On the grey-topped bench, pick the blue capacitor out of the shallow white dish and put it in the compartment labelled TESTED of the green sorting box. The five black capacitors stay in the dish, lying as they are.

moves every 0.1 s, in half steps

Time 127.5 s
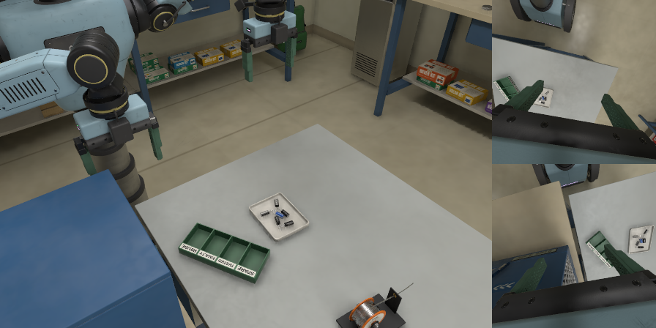C540 R441615389501600500584499555110e368578386 L510609465500600501583500555110e504547539

hold
L503500501
L509498505498494501500
L521494508496486500500
L535492514491476500500
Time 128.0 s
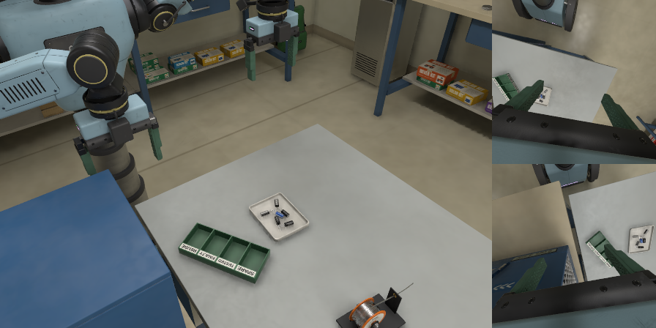C540 R441615389501600500584499555110e368578386 L512608466500600499581501559110e504548541

L548492522487468501500
L558492530486460502500
L566496538485452505500e500536553
L571502544482446508500e499546555
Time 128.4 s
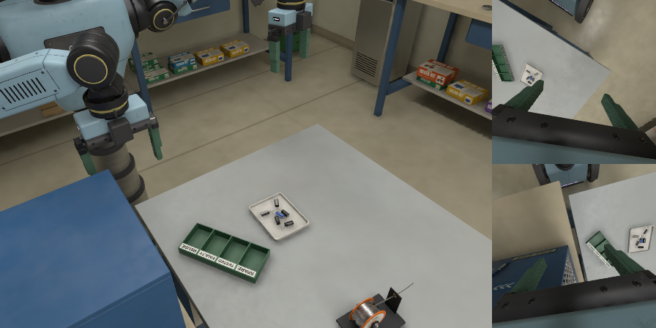C540 R441615389501600500584499555110e368578386 L524607472499599489560510579110e505555551

L575510547479442512500e501560555
L572524546479440516500e503574549
L568538541479438521500e505584540
L562554533481436525500e505598531
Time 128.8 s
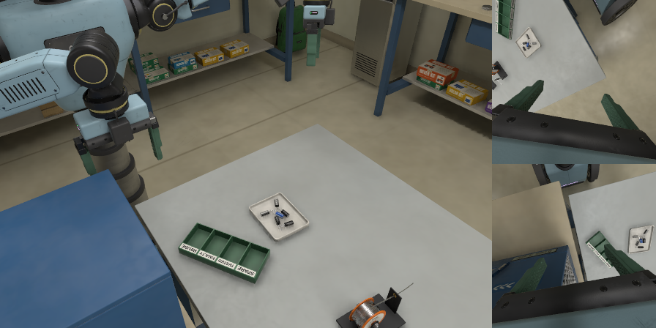C540 R441615389501600500584499555110e368578386 L540611482496596472517529594110e505571561

L551566520483438530500e507602515
L539578499483442534500e509606496
L527586477485448538500e510602478
L513588452489454538500e511600457
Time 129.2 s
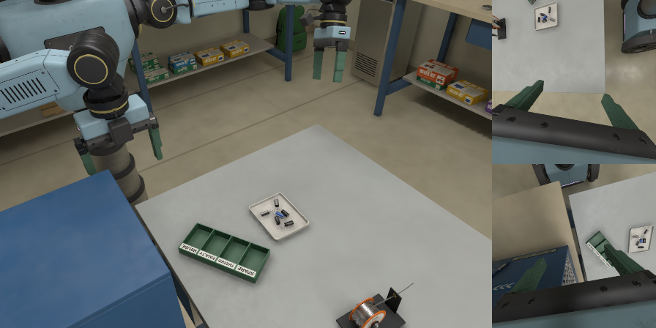C540 R441615389501600500584499555110e368579386 L548625483490590458473538589110e507593561

L499584428493460541500e511594438
L485578406496466539500e510582422
L471566390499472536500e510568412
L462550381502478532500e506554404
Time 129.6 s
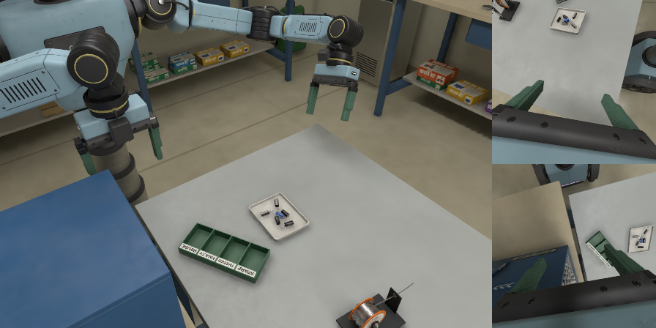C540 R441615389501600500584499555110e368578386 L546644463475582449437526573110e509612545

L455534375506484528500e504536399
L449520376508488523500e501524398
L447508381508492516500e498514402
L447498390508494512500e495502409
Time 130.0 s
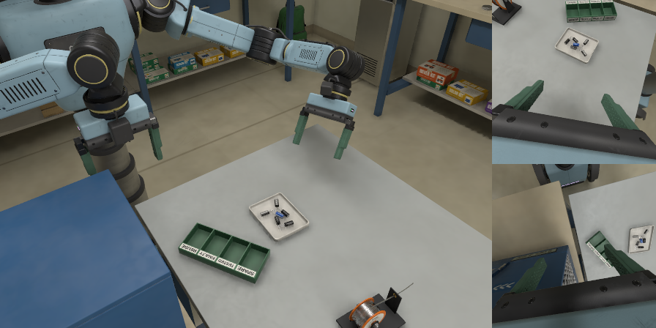C540 R441615389501600500584499555110e368579386 L535649436465580451427510568110e510618522

L449492405509494509500e493494419
L453488418508496507500e491490429
L460486433506496504500e494488439
L469486448506498499500e492488455
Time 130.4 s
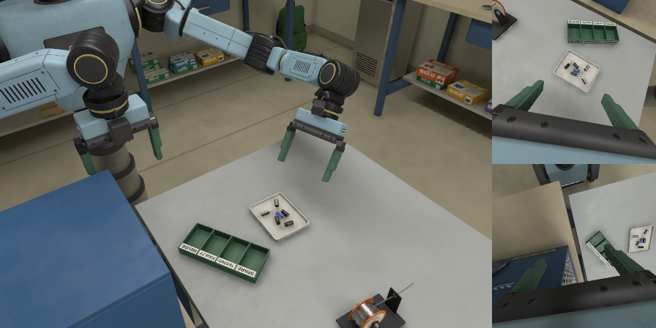C540 R441615389501600500584499555110e368578386 L526647419462581454425502566110e508615506

L476488463504498500500e494490468
L485494478
L496498491
hold
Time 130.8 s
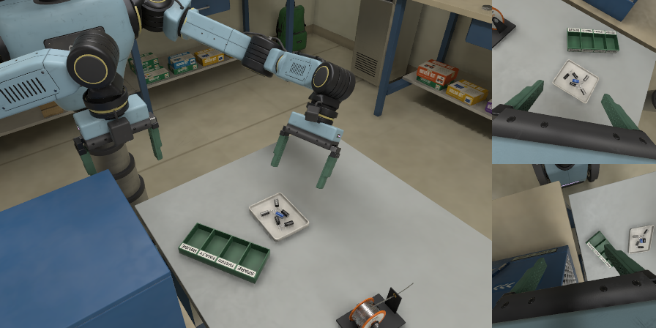C540 R441615389501600500584499555110e368578386 L521645412463582456424500565110e507614501

hold
L489522492500500500460
L479548483500500500460
L472564478500500500460
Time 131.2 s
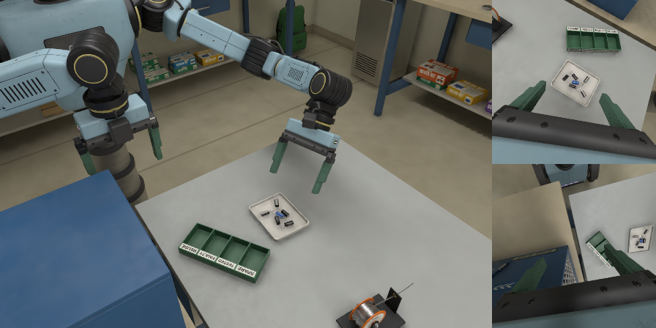C540 R441615389501600500584499555110e368578386 L520648411463582456424500565102e506616500

L470566479500500500465
L472556482
L479540488
L490522493
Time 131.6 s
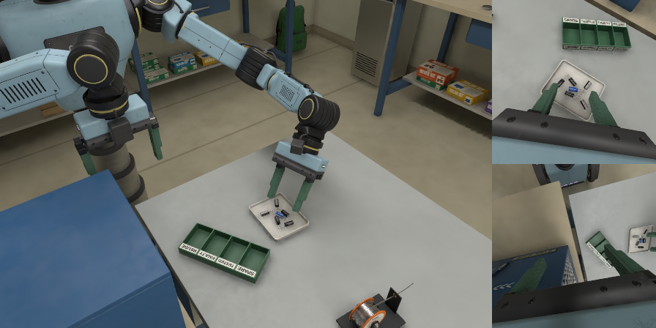C540 R441615389501600500584499555110e368578386 L513662406462582456424500565060e502622498

hold
hold
hold
L496504497501500497464
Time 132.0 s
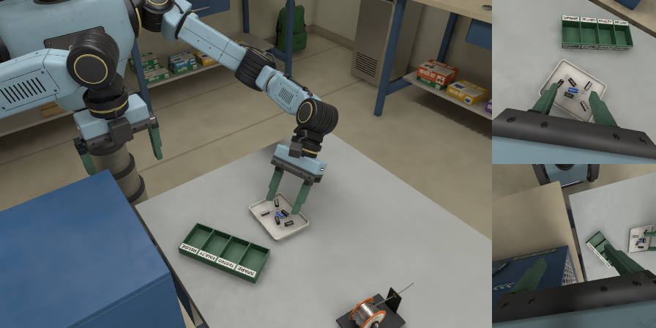C540 R441615389501600500584499555110e368578386 L513663406463582456424500565060e502622498

L495508494
L495510494
L497510495
L497510495
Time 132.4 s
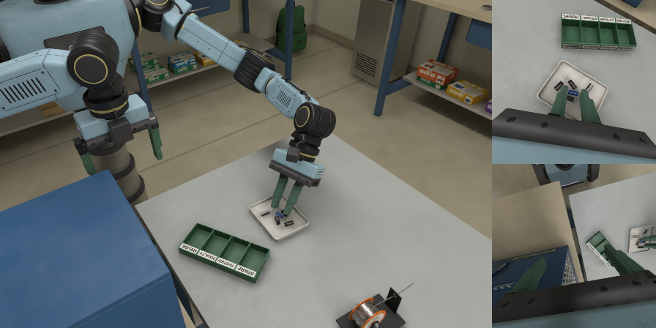C540 R441615389501600500584499555110e368578386 L512665405463582457424500565024e501623497

L497508495
L496508495
L496508497
L496508497
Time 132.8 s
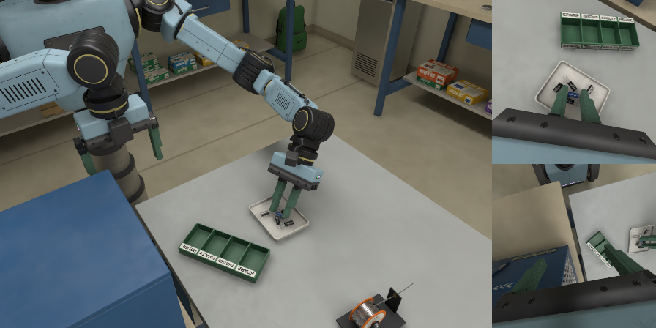C540 R441615389501600500584499555110e368578386 L511667404464582457424500565024e501623496

L498504496
L498502496
L499502498
hold
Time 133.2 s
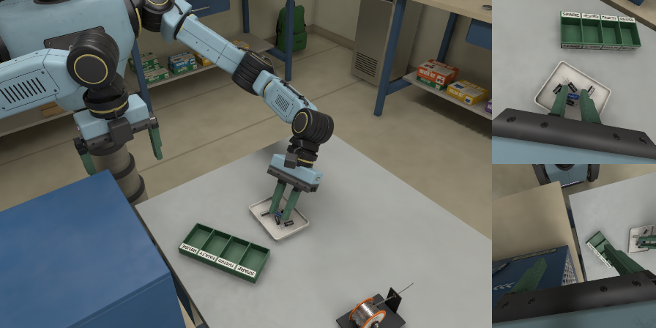C540 R441615389501600500584499555110e368578386 L511667403464582457424500565024e500624495

hold
hold
L500500500500500500497
hold
L500500500500500500497
